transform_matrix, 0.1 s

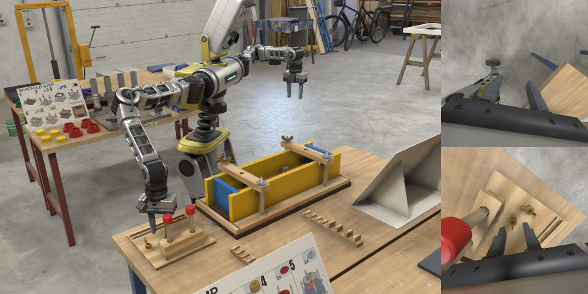R 158 -650 865, -1 -1 -100, -95 -31 1, 35. L 269 399 1031, 0 0 -100, 99 -15 0, 50. Base. Camera 857 -1526 1604, -43 81 -39, 89 45 -5
right matrix: 0.311 -0.951 -0.006 0.158 -0.951 -0.311 -0.006 -0.650 0.004 0.007 -1.000 0.865; gripper: 0.035
left matrix: 0.149 0.989 0.002 0.269 0.989 -0.149 -0.001 0.399 0.000 0.002 -1.000 1.031; gripper: 0.050
base: 0.000 0.000 0.000

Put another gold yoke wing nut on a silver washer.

right matrix: 0.311 -0.950 -0.006 0.160 -0.950 -0.311 -0.006 -0.649 0.004 0.007 -1.000 0.859
left matrix: 0.149 0.989 0.002 0.269 0.989 -0.149 -0.001 0.399 -0.001 0.002 -1.000 1.031
